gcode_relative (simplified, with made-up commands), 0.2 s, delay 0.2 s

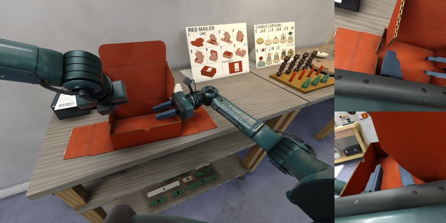R 505 -100 68, -2 99 -17, 100 3 2, 34. L 499 44 131, 59 -5 -81, 0 -100 6, 0. Base. Camera 109 -23 409, 74 -21 -64, -28 -96 0

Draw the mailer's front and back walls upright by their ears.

T1 G91 G1 X0.0 Y0.0 Z0.0 A0.0 B0.0 C0.0 S35.1
T2 G91 G1 X7.0 Y-32.9 Z23.3 A-1.3 B-4.0 C0.4 S0.0
